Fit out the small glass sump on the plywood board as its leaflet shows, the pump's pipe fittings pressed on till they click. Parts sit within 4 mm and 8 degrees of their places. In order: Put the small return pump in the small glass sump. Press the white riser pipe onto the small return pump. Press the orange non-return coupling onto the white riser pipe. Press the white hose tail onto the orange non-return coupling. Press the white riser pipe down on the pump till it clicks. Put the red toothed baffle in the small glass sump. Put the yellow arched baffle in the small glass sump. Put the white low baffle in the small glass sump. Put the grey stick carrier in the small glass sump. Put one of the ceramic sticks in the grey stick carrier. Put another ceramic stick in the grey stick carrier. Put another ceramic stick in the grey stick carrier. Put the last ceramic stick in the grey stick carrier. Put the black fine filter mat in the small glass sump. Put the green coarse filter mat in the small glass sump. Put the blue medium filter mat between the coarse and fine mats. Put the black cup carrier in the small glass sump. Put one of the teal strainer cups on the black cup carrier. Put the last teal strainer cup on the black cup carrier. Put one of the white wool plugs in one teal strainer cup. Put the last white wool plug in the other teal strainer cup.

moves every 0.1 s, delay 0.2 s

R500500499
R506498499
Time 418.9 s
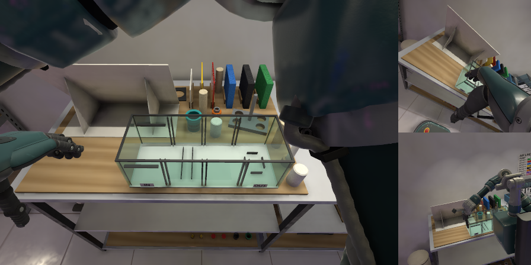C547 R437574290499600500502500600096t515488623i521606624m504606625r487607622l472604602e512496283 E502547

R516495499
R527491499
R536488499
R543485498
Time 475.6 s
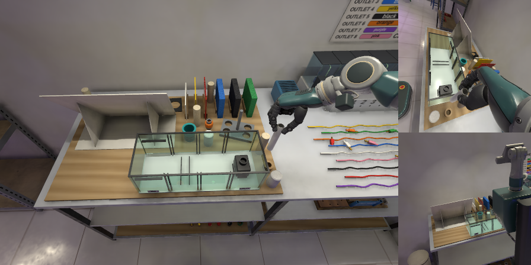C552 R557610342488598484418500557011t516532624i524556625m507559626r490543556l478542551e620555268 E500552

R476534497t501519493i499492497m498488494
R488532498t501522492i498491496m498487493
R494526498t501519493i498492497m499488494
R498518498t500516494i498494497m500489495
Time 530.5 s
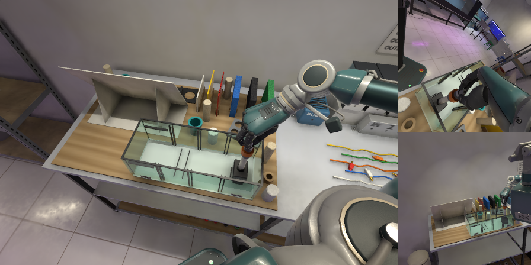C554 R539618325492600503405493468012t514533624i524557625m507561626r490543556l478542551e618552277 E472554

Rt500494500i500509500m500506499r500500503
Rt501496500r500499504l501498505
Rr500499503l501499504
Rr500497504
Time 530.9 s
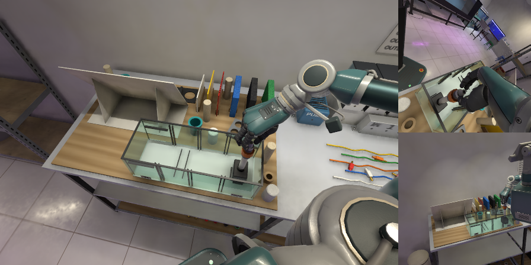C554 R539618325492600503405493468024t514528624i524565625m507567626r490543558l478541552e618552277 E472554

Rr500498504l500500502
Rr500498503
Rr500500502l500500502
Rt500500501r500500502
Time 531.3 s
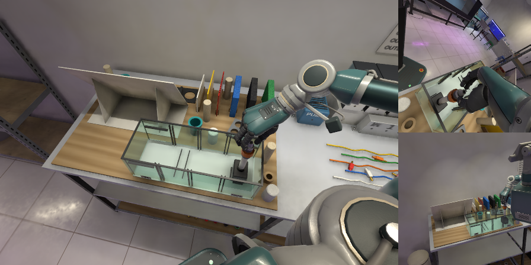C554 R539618325492600503405493468026t515527624i524567625m507568625r490539564l478539557e618552277 E472554

R499498499l501500502
R499490499
R499482499498499499500r500501501
R499482500494497496500
R498488501491496493500t500497500i500503501m500502500
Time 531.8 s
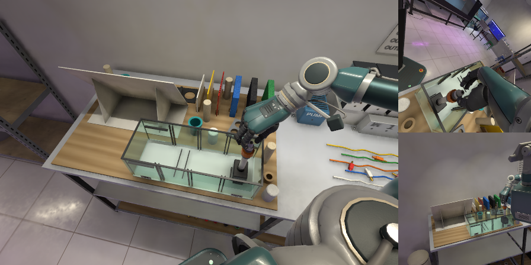C554 R539614325492600502406493468026t515527625i524567625m507568625r490540566l479539559e618552277 E472554

R497491502488495491500t500491500i500509501m500508500
R497492502486494490500t500490500i500510500m500509500
R498493502486494489500
R498493501487494488500
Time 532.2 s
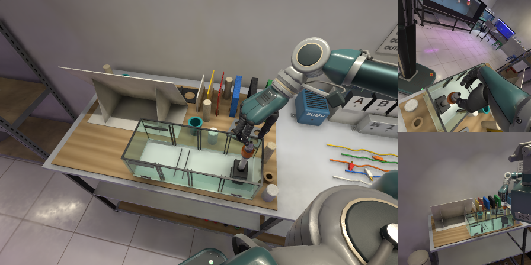C554 R538610325504599485408498462041t515519625i524575626m507575625r490540566l479539559e614553288 E472554

R497493500487494488500
R497494500487494488500e482501530
R497496501487494488500e481500529
R496499501488494487500e480501528
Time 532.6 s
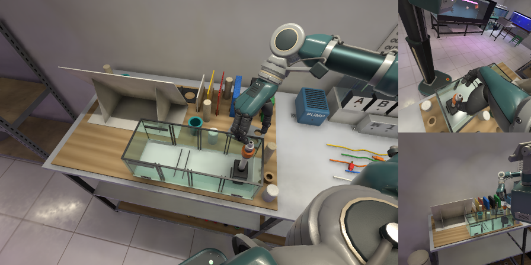C554 R538607325522592468411505454046t515516625i524578625m507577625r490540566l479539559e606555301 E472554

R496503501489495488500
R497505500491496490500
R499506499493496492500
R499506499495497493500
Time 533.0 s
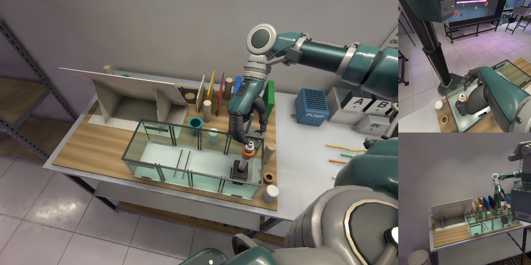C554 R538608326538582457416511447046t515516625i524578625m507577625r490540566l479539559e600556309 E472554

R499506499497498496500
R499507498
R500505498500500500500
hold
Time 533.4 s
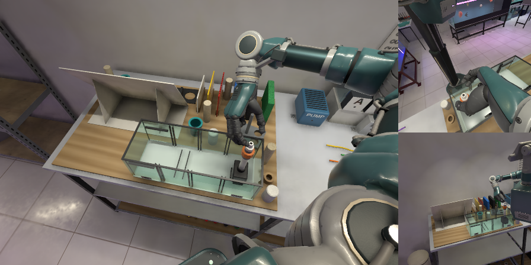C554 R538611326546575453419514443046t515516625i524578625m507577625r490540566l479539559e595558314 E472554

R499500499
hold
R499500498
hold
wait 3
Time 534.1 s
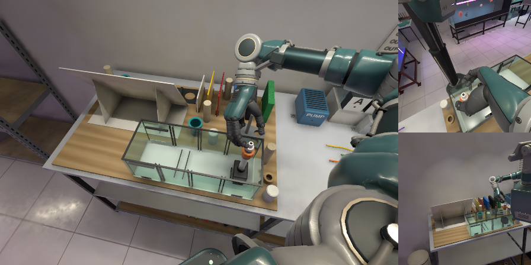C554 R538612326546575453419514443046t515516625i524578625m507577625r490540566l479539559e595558314 E472554

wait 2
R500504499
R500509499
R500515498
R499521498
R499535498
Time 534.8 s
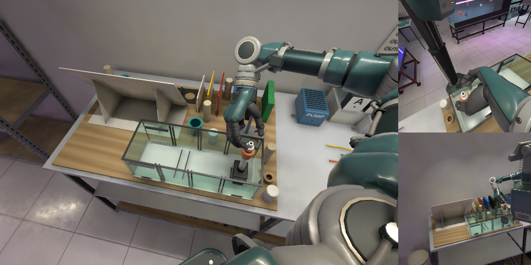C554 R538614326546576453419513443046t515516625i524578625m507577625r490540566l479539559e594558315 E472554

R499545498500501500500
R500542498e492509506
R500532498
R500521499
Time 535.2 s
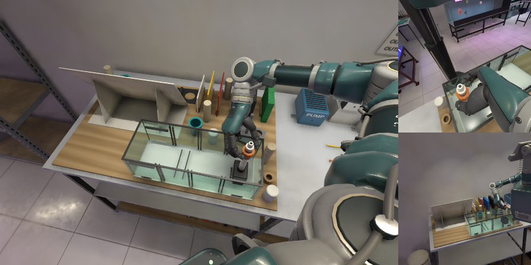C554 R538632325546575452418513444046t515516625i524578625m507577625r490540566l479539559e591563317 E472554

R500515498
R499510498
R499506499
R500502499500500501500
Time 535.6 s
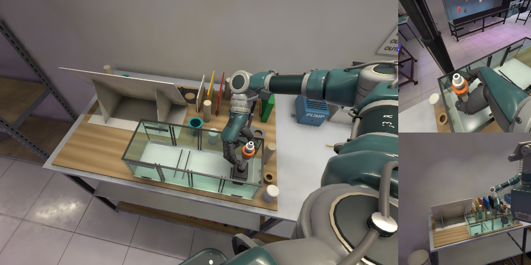C554 R538639325545575452418514444046t515516625i524578625m507577625r490540566l479539559e589565318 E472554

hold
hold
hold
Rt500505500i500498500m500497500
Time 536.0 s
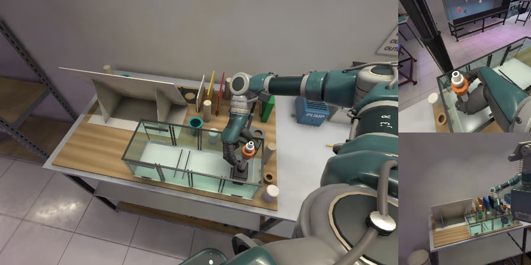C554 R538640325545576452418513444046t515516625i524578625m507577625r490540566l479539559e589565318 E472554

Rt500507500i500495500m500495500
hold
Rt500505500i500496500m500495500
Rt500505500i500496500m500495500
Rt500505500i500496500m500495500
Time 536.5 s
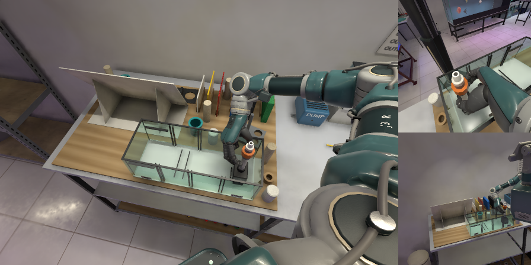C554 R538640325545575452418513444035t515523625i524573625m507572625r490540566l479539559e589565318 E472554

Rt500505500i500496500m500495500
Rt500505499i500496500m500495500
Rt500505499i500496500m500495500
Rt500504500i500496500m500495500
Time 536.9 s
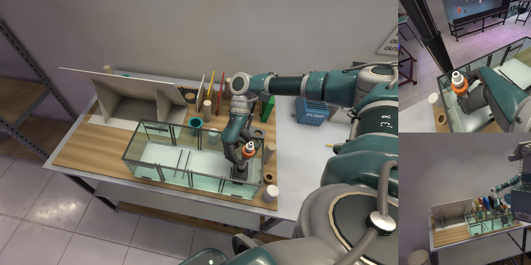C554 R538640325545575452418513444024t515529625i524568625m507566625r490540566l479539559e589565318 E472554

Rt500498500i500496500m499500500
Ri500496500
Ri500496500
Ri500495500
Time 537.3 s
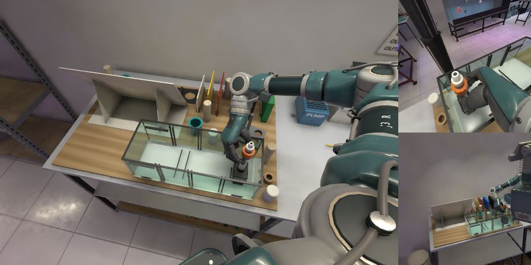C554 R538640325545575452418513444019t515530625i524563625m506563626r490540566l479539559e589565318 E472554

Ri500495500
Ri500495500
Rt500504499i500499499m500498499
Rt501510498i499498499m500496499r500500498l500500498
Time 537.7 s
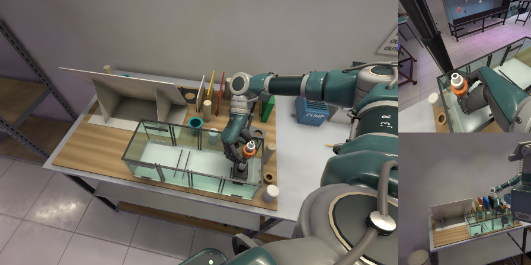C554 R538640325545575452418513444018t515528624i524558626m506564625r490540566l479539559e589565318 E472554

Rt501511497i499497498m500495498r500500497
Rt501509498i499495498r500500497l501500497
Rt501510498i499493498m500495499r500500497
Rm500495499r500500497l501501498
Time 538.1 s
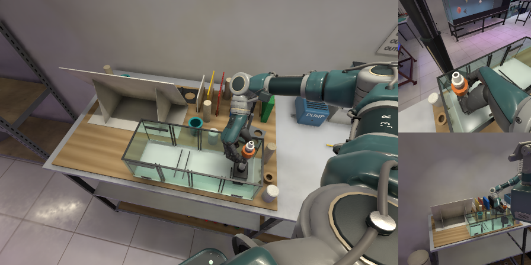C554 R538640325545575452418513444014t515531624i524559625m506562625r490540564l479540557e589565318 E472554

Rm500495498r500500497l500500498
Rt502513496i498492497m500495497r500500497l500500498
R499498499t502516495i498491497m500493497l500500498
R499497499t502517494r500501497l500501498
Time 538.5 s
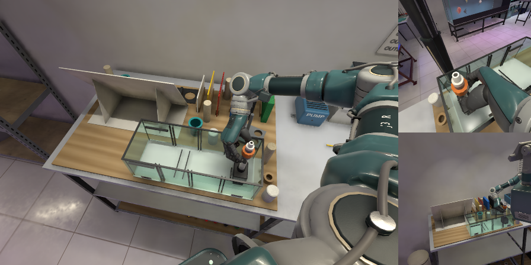C554 R538640325545576452418513444014t515531624i524558625m506561625r490540561l479540555e589565318 E472554

R499496498t502517494i498490496m500492497l500501498
R500496498t502517495
Ri498489496r500501499l500501499
hold
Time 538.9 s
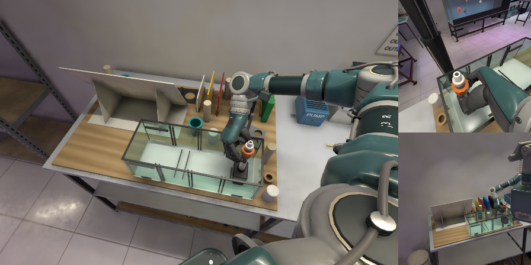C554 R538639325545576452418513444013t515532624i524558625m506561625r490541557l478541552e590565318 E472554

R499500499
R499502499t503520493i497489496m499491497r499501499
R500504498t504523492i497488495m499490496
R500505498t504525490i497486494m499489495r500501499
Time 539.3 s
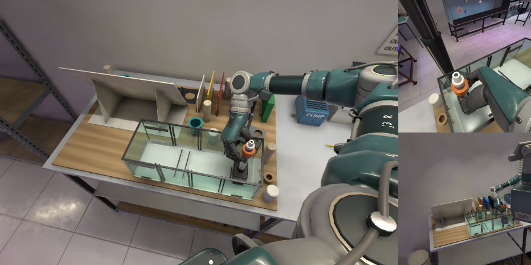C554 R538638325545576452418513444013t515531624i524557625m507561625r490542557l478542551e589565318 E472554

R501505498
R501505498
R501506498t503524491i497487495
R502507498
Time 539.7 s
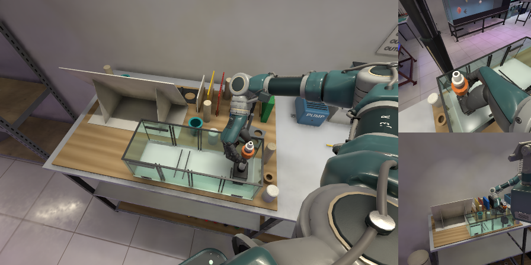C554 R538640325545575452418512444012t516532624i524557625m506560624r490543556l478542551e589566318 E472554

R502507498
R502508498
hold
hold
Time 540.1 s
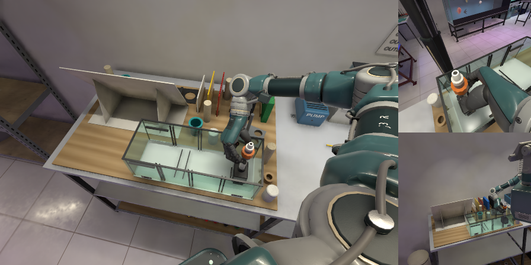C554 R538641325544575452418512444012t517531624i524557625m506560624r490543556l478542551e589566319 E472554

hold
R502503499
R501499499501500499500
R501497499
R500496499
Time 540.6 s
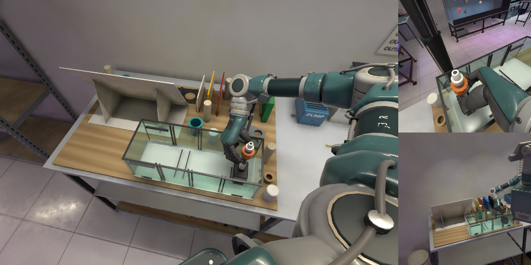C554 R538641326545575452418512444012t517532624i524557625m506560624r490543556l478542551e589566319 E472554

hold
hold
hold
Rt502513496i499493498m500494498
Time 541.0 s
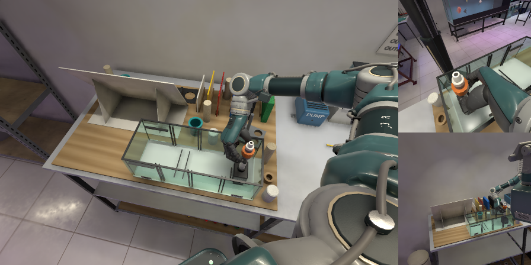C554 R538640325545576452418513444013t515532624i524557625m506560624r490543556l478542551e589566318 E472554

Rt501500500i500499500m500499500
Rt500499500i500501500m500501500
Rt500499500i500502500m500502500
Rt500499500i500502500m500502500
Rt500498500i500502500m500503500
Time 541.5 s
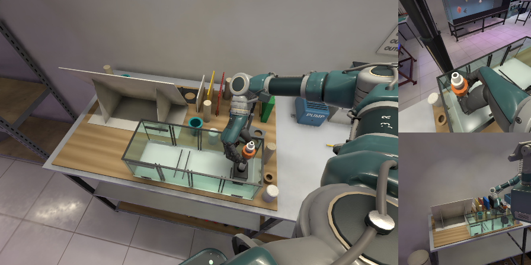C554 R538640325545576452418513444016t515529624i524558626m506561625r490543556l478542551e589565318 E472554

Rt500493500i499511500m500509500r500500503l501498502
Rt500488500i500516499m500515500r500499504l500499503
Ri500514499m501511500r500498507l500498505
Rl500499504
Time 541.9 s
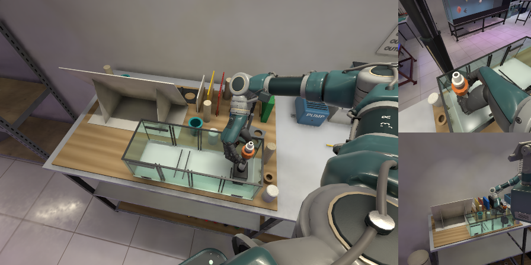C554 R538640325545575452418513444028t515525624i524567626m506569625r490542558l479541552e589565318 E472554

Rr500501503l500500503
Rt500499500r500500502l500500502
Rr500500502
Rr500499502l501500501
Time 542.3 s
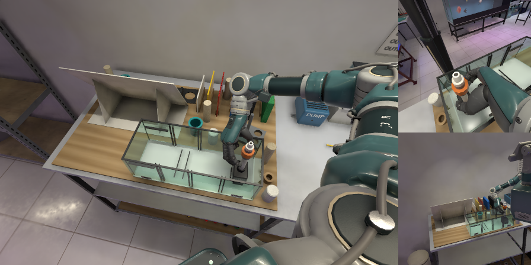C554 R538640325545575452418513444046t515517624i524577625m507577625r490541565l478539558e589565318 E472554

Rl501500501
hold
hold
Rt500498500i500502500m500502500l500500501
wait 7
R500489499
R500477499
R499466498
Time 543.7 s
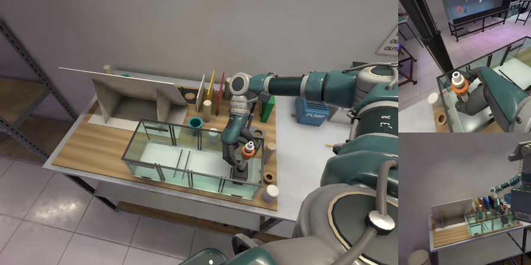C554 R538638325545575452418513444050t515515624i524579625m507579625r490540566l479539560e590565318 E472554

R499459498
R500451499500501500500e510484493
R500449500500503500500t500503500i500498500m500498500
R500458503500509500500t500509500i500492500m500492500
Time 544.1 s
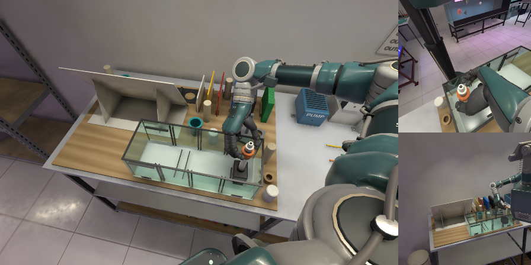C554 R538622325545576452418513444050t515515624i524579625m507579625r490540566l479539560e594560315 E472554

R500470507500515501500t500512500i500488500m500489500
R499480513501519501500t500511500i500489500m500489500
R499486516501519501500t500501500i499500500m500499500
R499491518501519501500t501509498i499496499m500496499r500500499l500500498
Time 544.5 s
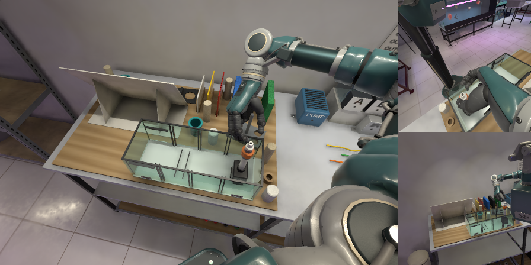C554 R538608328536577447410512457031t515524624i524570625m507570625r490540566l479539560e598557312 E472554

R498495518501519501500t500503500i500496500m500496500r500500501l500499500
R498498518502519501500i500497500r500500501
R499499517502519501500t500497501m500500501l500500501
R499501516502519500500t501509498i500497500m500496499r500500498l500501499
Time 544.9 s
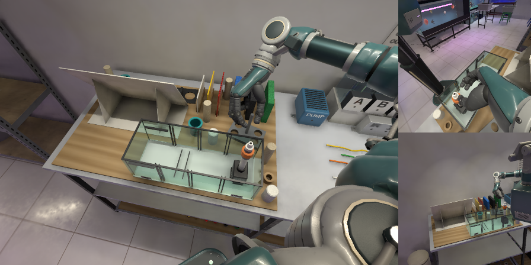C554 R537605336516578440401511488020t515530624i524565625m507564625r490540566l479539559e601556308 E472554

R499502516502519500500t500501500i500499500m500499500r499500500l501500500
R499502515502519500500t500504499i500499500m500497499r500500499
R499502515502519500500t499496501m500501501r500500501l500500501
R499503514502519500500
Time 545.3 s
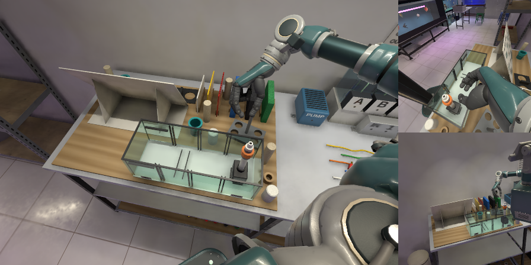C554 R536606343501580439401511512015t515533624i523563625m507562625r490540566l479539559e603556305 E472554

R498503513502519500500t500497501
R499502513503519500500
R499502513503519500500
R499502512502519500500
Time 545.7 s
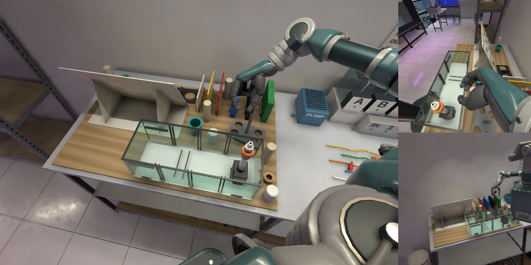C554 R535607351483581444410510542018t515530625i523563625m507563626r490540566l478539560e607555300 E472554

R498503512502518500500
R499502512502519500500
R498502512502519499500
R498502511502519499500
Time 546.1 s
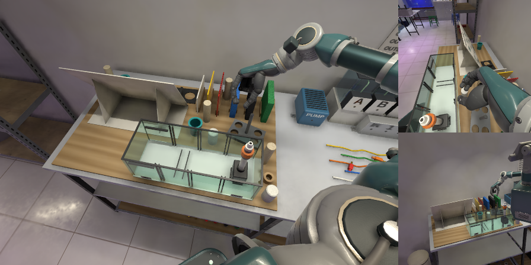C554 R534609357469583453425509565018t515530625i523563625m507563626r490540566l478539560e609554296 E472554

R498503511502519499500
R499503511502519499500
R499502511502519498500
R498502511502519498500
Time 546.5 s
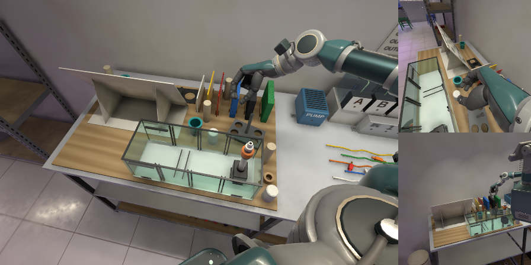C554 R533610363459584465446508584018t515530625i523563625m507563626r490540566l478539560e611554293 E472554

R497502511501519499500
R497502511501519499500
R498502511501519498500
R498502510501519498500
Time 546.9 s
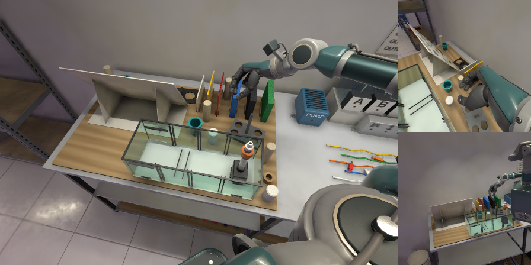C554 R532611369453586479471507595018t515530625i523563625m507563626r490540566l478539560e612553292 E472554

R497502510501518498500
R497501506501511499500
hold
hold
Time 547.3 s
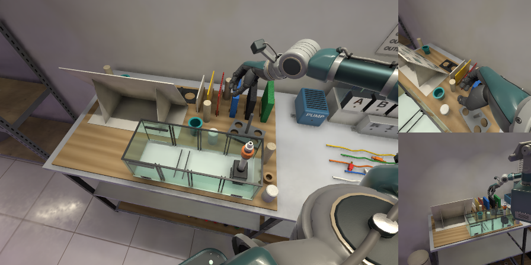C554 R531612374451587491493506600018t515530625i523563625m507563626r490540566l478539560e611553293 E472554

hold
hold
R499501503500508499500
R498502508500516498500
R496503511501519498500
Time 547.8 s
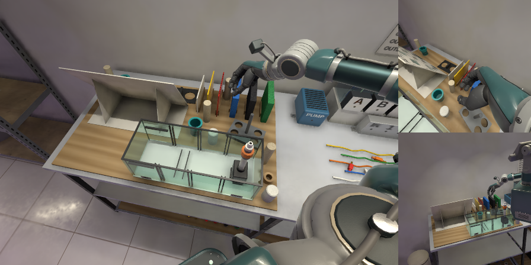C554 R531612374451587492495506600018t515530625i523563625m507563626r490540566l478539560e611553293 E472554

R496502512501519498500
R497502511501519498500
R497502511500520498500
R497503512500520498500
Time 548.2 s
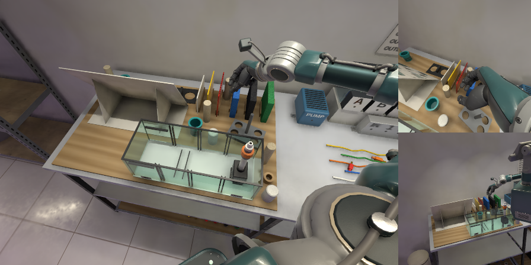C554 R530614380453588506522505597018t515530625i523563625m507563626r490540566l478539560e608555299 E472554

R497502513500519498500e486503520
R497502512500519498500e484502521
R496501512500519498500e482501522
R496502512500519498500e480504522
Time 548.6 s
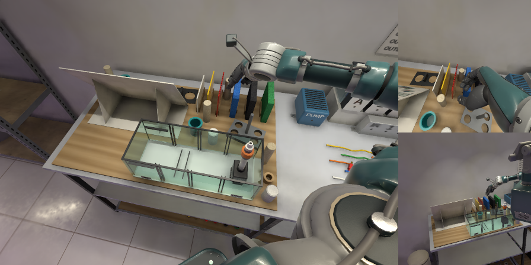C554 R530616386459589518549505587018t515530625i523563625m507563626r490540566l478539560e602558307 E472554

R496502513500519498500
R496503513499519498500
R496503514499518498500
R496503514499518498500
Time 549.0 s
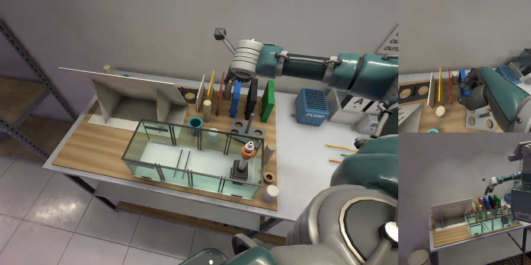C554 R529616392467590528571504570018t515530625i523563625m507563626r490540566l478539560e593559316 E472554

R496503514499519498500
R496503514499519498500
R496504515499519498500
R496505515499519498500
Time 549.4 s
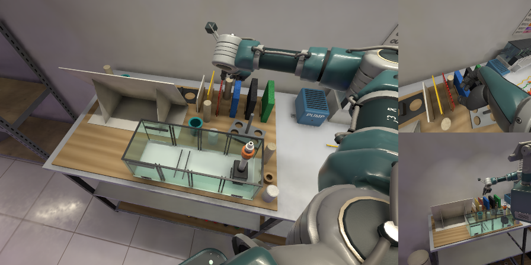C554 R528618399478591534587503548018t515530625i523563625m507563626r490540566l478539560e581561324 E472554

R496506515499519499500
R496507515499519499500
R496509515499519499500e462505514
R496512515499519499500
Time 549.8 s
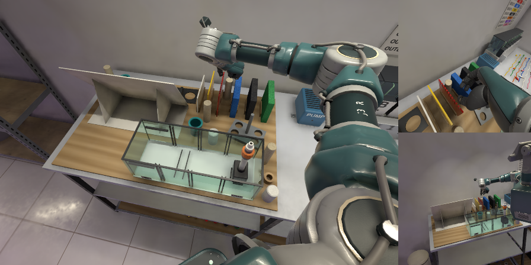C555 R527621406490592537597502522018t515530625i523563625m507563626r490540566l478539560e568564331 E472554

R496514514499518499500
R497516510498517499500
R498515506499515499500
R499515502499511499500
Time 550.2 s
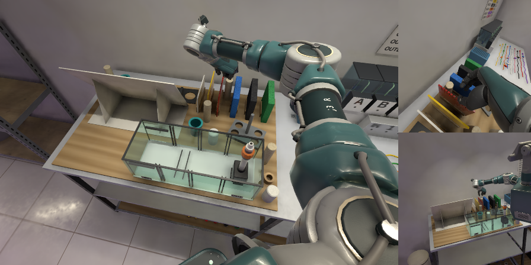C555 R526627413501593536600501495018t515530625i523563625m507563626r490540566l478539560e551567335 E472554

R499515500500508500500
R499511500500504500500
R500508499500502500500
R500504498
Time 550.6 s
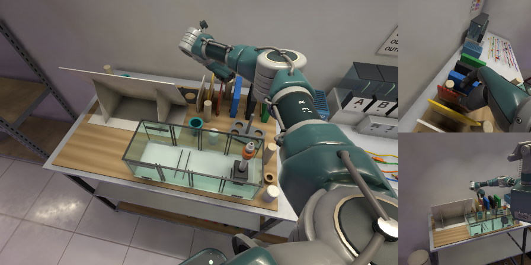C555 R526634414507594534598500480018t515530625i523563625m507563626r490540566l478539560e542571335 E472554

R499502498
hold
hold
hold
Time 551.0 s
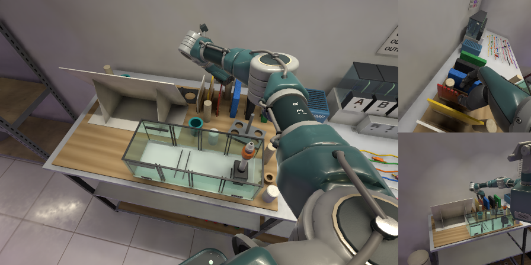C555 R526636414507594533598500479018t515530625i523563625m507563626r490540566l478539560e540572335 E472554

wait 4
R501498498
R501498497
hold
hold
hold
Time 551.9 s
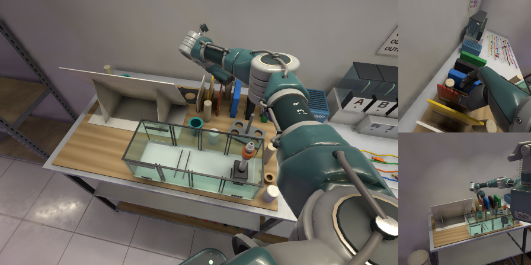C555 R526635414507594533598500479018t515530625i523563625m507563626r490540566l478539560e541572335 E472554

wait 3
R500503498
R500508499500500499500
R500513499
R499515498
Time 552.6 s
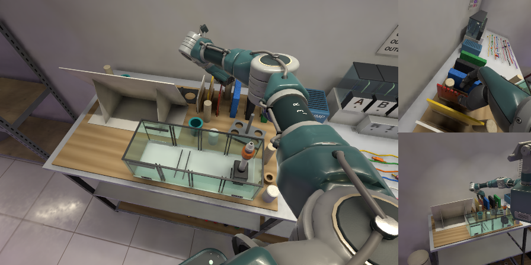C555 R526637414507594533598500479018t515530625i523563625m507563626r490540566l478539560e540573335 E472554

R500514498
R500511498
R500506498
R500504498
